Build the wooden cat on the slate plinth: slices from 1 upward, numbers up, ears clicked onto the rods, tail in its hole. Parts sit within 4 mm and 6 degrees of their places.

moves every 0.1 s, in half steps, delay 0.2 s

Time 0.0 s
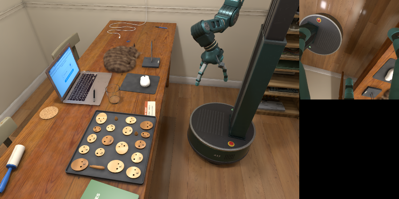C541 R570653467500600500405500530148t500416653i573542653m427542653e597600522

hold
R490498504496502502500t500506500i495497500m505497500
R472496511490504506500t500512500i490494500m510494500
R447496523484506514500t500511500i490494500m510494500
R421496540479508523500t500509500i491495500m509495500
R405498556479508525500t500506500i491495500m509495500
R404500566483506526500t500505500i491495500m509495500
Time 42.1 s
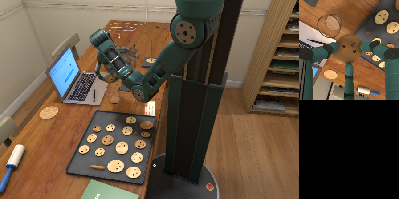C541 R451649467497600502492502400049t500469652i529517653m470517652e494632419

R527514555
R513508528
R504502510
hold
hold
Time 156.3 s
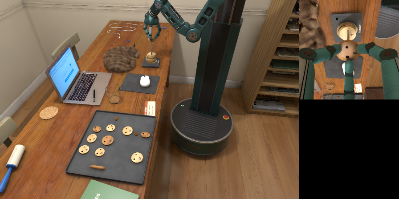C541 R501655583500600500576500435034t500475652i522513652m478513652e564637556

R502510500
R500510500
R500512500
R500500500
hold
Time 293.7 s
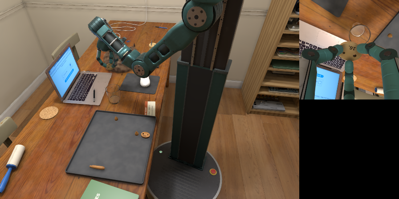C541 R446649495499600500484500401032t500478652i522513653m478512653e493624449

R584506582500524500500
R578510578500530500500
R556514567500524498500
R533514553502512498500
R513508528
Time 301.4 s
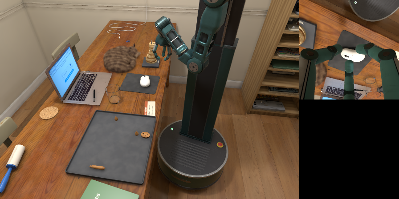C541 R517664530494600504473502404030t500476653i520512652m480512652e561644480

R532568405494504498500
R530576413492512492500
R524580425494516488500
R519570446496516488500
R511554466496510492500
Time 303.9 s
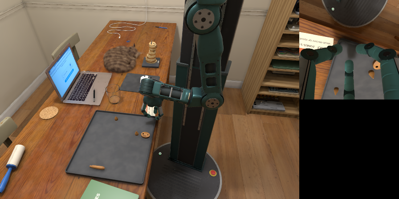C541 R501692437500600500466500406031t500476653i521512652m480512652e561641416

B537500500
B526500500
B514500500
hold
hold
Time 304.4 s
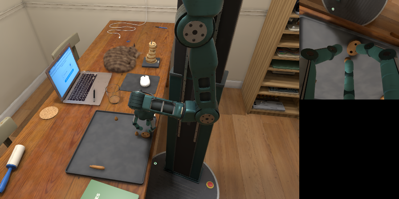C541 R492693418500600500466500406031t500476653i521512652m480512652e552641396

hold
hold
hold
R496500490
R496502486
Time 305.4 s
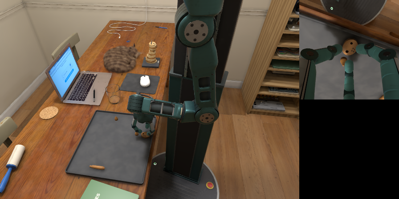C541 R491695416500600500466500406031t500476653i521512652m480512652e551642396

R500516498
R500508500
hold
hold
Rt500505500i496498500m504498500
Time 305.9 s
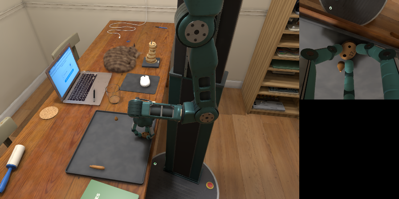C541 R491699415500600500466500406031t500476652i521512652m480512652e551642396

hold
Rt500505500m504498500
R500502500t500505500i496498500m504497500
Rt500505500i499500500m505497500
Rt500505500m501500500
Rt500503499i495497498m504497498
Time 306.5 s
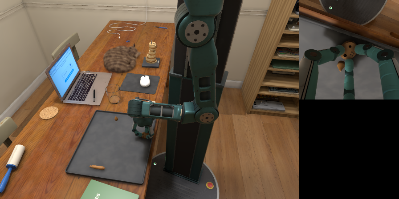C541 R491699415500600500466500406023t500482653i519511653m482510653e551642396

Rt500506497i491495496m509495496
Rt500509495i487492493m513493493
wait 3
R502498500
R502492500
R500472500
R498454500500498502500
R492442500500484508500
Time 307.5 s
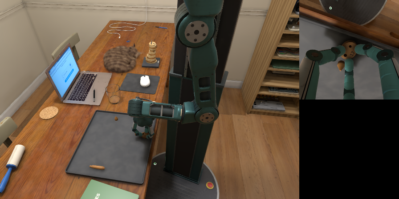C541 R491699415500600500466500406023t500483653i519511653m482510653e551642396

R486440502502468516500
R476446505505456522500
R468454509505452524500
R458458509507450524500
R448456509509448524500
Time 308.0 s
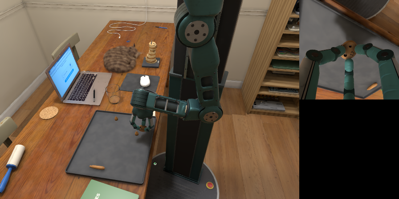C541 R488685415490600500484499401023t500483653i519511653m482510653e556640396

R436450505509448522500
R426444504508448520500
R414440498508452512500
R410436488508456502500
R407434474508464490500
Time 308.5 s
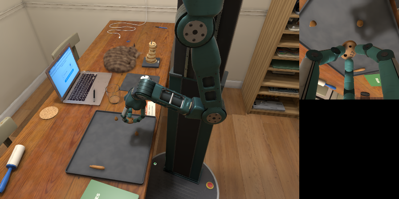C541 R473673417472596498529506405023t500483653i519511653m482510653e556640394

R413434460506470480500
R419436446505468474500
R427440438507462476500
R437454439508454486500
R445468447504448496500
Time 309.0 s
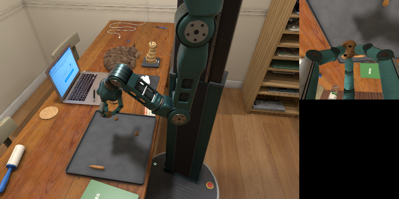C541 R451657410483598496559507419023t500482653i518511653m482510653e522644397

R447480455502444500500
R443488459504444502500
R433500460506446494500
R425508460508452488500
R431514468506468488500
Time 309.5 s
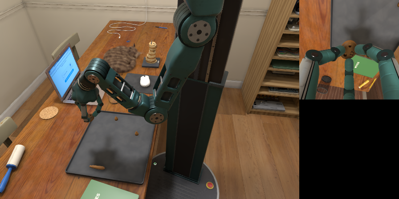C541 R436649397492600497589506454023t500482653i518511653m482510653e503639395

R449518477504484494500
R476512489
R494504496
R500500500498500502500
hold
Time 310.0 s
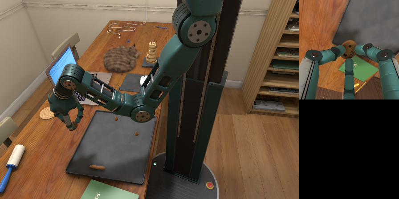C541 R422652390500600500598500478023t500482653i518511653m482510653e491634392

R500500502500500500500
hold
B497500500
B492500500
B485500500
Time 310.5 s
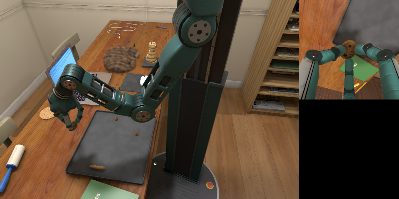C541 R422652390500600500598500478023t500482653i518511653m482510653e491634392

B479500500
B472500499
B467500499
B461500499
B456500500
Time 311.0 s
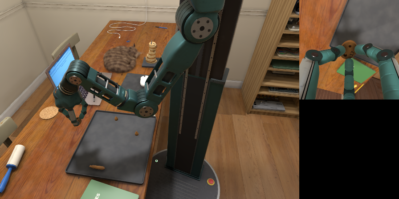C541 R425652397500600500598500478023t500482653i518511653m482510653e495634400

B450500500
B446500500
B441500499
B437500499
B433500499
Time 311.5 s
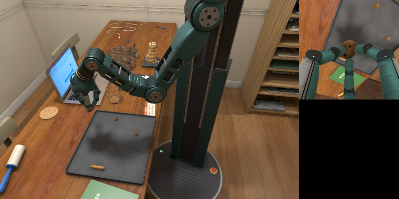C541 R435652418500600500597500478023t500482653i518511653m482510653e504634421

B430500499
B428500499
B425500499
B423500499
B422500499
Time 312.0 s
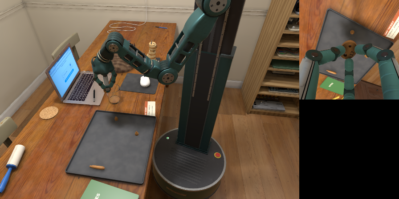C541 R449652450500600500597500477023t500482653i518511653m482510653e518634452

B422500499
B421500499
R500500498 B421500499
B422500499
B424500499
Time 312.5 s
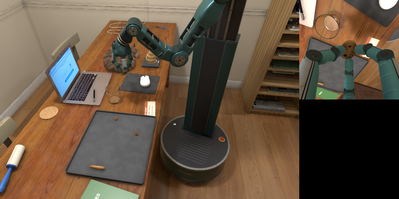C541 R466652487500600500597500477023t500482653i518511653m482510653e535634488

R500500500 B426500499
B428500499
B430500499
B434500499
B437500499
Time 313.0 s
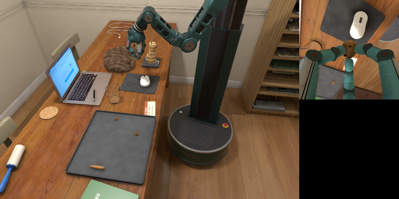C541 R482652522500600500597500477023t500482653i518511653m482510653e551634524

B442500499
B446500499
B452500500
B456500500
B462500500
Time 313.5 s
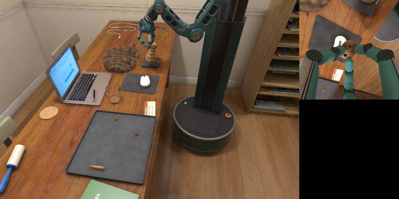C541 R495652551500600500597500476023t500482653i518511653m482510653e564634552

B467500499
B474500499
B480500500
B486500500
B493500500
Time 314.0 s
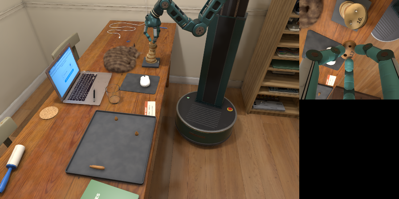C541 R503652568500600500597500476023t500482653i518511653m482510653e572634569

hold
hold
R494500514500504500500
R489502534500508500500
R483506552
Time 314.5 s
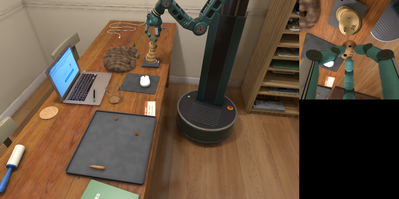C541 R504652571500600500597500476023t500482653i518511653m482510653e574634573

R481512554
R487512536500496500500
R494510514500492500500
R500506502502492500500
hold
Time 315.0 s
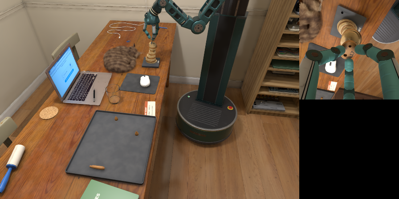C541 R501654582500600499596500474023t500482653i518511653m482510653e572634577

hold
hold
hold
hold
R500500500
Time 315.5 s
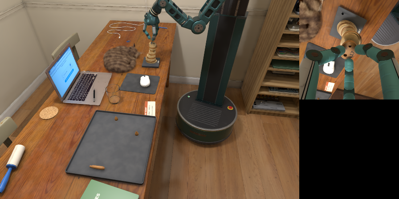C541 R501654582500600500597500477023t500482653i518511653m482510653e573634577

R500504500
R500508500
R500510500
R500510500
R500510500
R500512500
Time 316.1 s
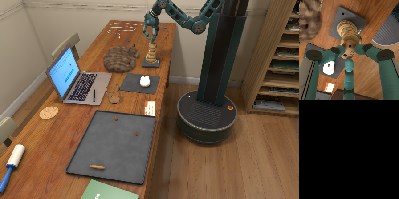C541 R501656582500600500597500477023t500482653i518511653m482510653e573634577

R500514500
R500510500
hold
hold
hold
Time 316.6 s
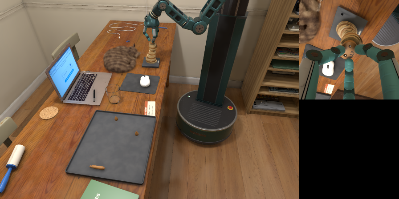C541 R501659582500600500597500477023t500482653i518511653m482510653e575635577

R500504500
R500506500i487493494
R500506500t500506497i491495496m509495496
Rt500499498i497498498m502499498
Rt500494500i502501500m497501500
Rt500494500m497502500
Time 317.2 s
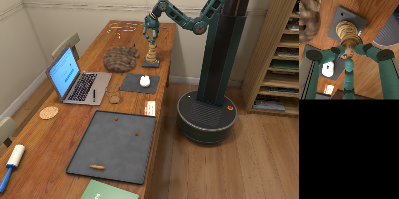C541 R501660582500600500597500477023t500482653i518511653m482510653e575635577

Rt500495501i503502500m496502500
Ri502501500m498501500
hold
R500498500t500497500i502501500m498501500
R500494500i502501500m497501500
R500488500i502501500
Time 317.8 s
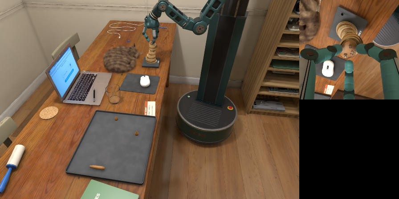C541 R501660582500600500597500477031t500476653i521512653m479512652e575635577

R500482500
R500478500
R500484500
hold
hold
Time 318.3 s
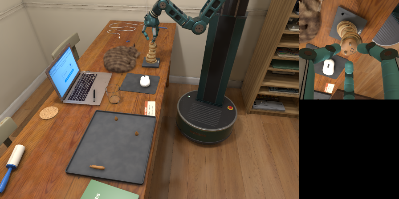C541 R501656582500600500597500477037t500473653i523513653m477513652e574634577

hold
Rt500497501i503502501m498501501
Rt500483504i515508504m486508504
Rt500464504i532519504m468518504
Rt500454500i543525500m457525500
Rt500462497i537521496m463521496
Rt500478496
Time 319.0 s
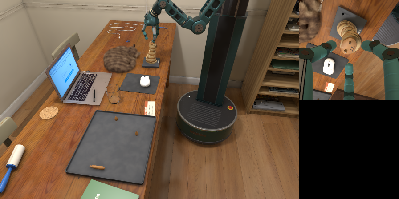C541 R501656582500600500597500477068t500457657i536521657m464521656e573634577

Rt500487497
hold
hold
hold
R502482496500506500500t500512500i496498500m504498500
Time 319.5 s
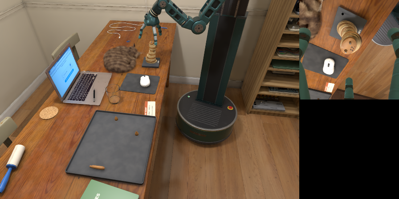C541 R501656582500600500597500477148t500415653i573542653m428542653e573634577

R504464486500514500500t500514500i491495500m509495500
R505462462500524502500i490494500m510494500
R511476440500532500500t500508499i491495499m509495499
R514500430500538500500t500506500i491495500m509495500
R512522432500540500500t500505500i491495500m510494500
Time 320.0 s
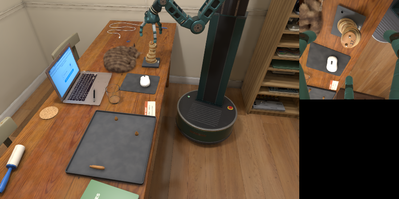C541 R502650579500600500595501468131t500427653i565537653m436537653e571633575

R511544444500540500500t500505500i490494500m510494500
R509556456500538498500t500495500i507504500m493504500
R507566466500538498500t500487500i515508500m484509500
R505572474500536500500t500483500i519511499m480511499
R504564484500528500500i512507499m487507499
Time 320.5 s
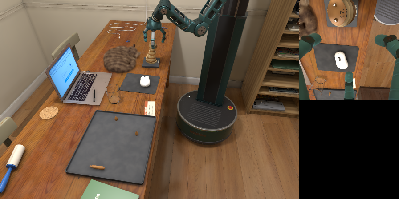C541 R504657563500600500579500438109t500434653i554531653m447531653e573633566

R502550490498518500500t500494500
R500528496498510500500t500496500
Rt500498500
R500500500t500500499
Rt500501500
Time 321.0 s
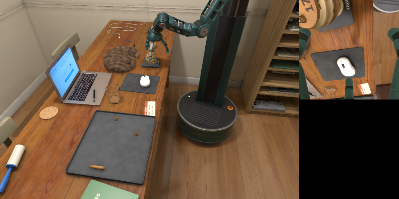C541 R505671559500600500563499423148t500416653i573542652m427542652e576634565

hold
B504500500
B511500500
B521500500
B530500500
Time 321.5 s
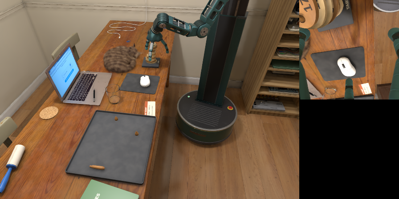C541 R505671559500600499563499422148t500415652i573542652m427542652e576634564

B539500500
B547500501
B553500501
B559500501
B565500501
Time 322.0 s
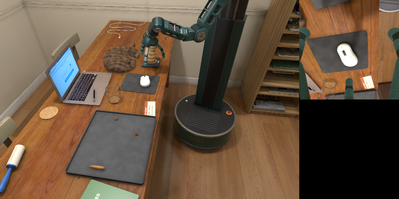C541 R497671542500600499563499422148t500416652i573542652m427542652e569634550

B570500501
B572500501
B574500501
B575500501
B575500501
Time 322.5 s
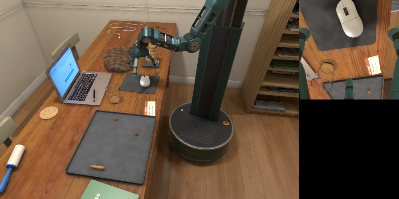C541 R482671510500600500563500423148t500416652i573542652m427542652e555634519

B574500501
B572500501
B568500501
B563500501
B558500501
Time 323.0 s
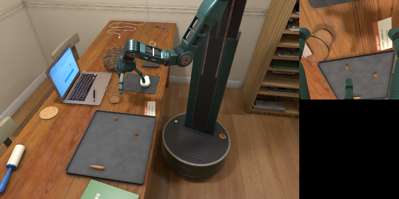C541 R467671476500600500564500423148t500416652i573542652m427542652e539634485

B552500501
B544500501
B536500500
B528500500
B520500500
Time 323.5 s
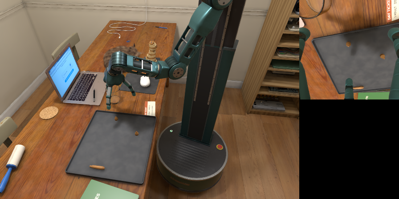C541 R455671451500600500564500423148t500416652i573542652m427542652e527634459

B510500500
hold
hold
hold
hold
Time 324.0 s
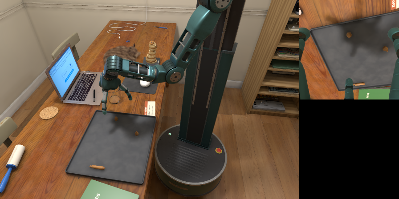C541 R453671445500600500564500423148t500416652i573542652m427542652e523634451

hold
hold
hold
hold
R502522500
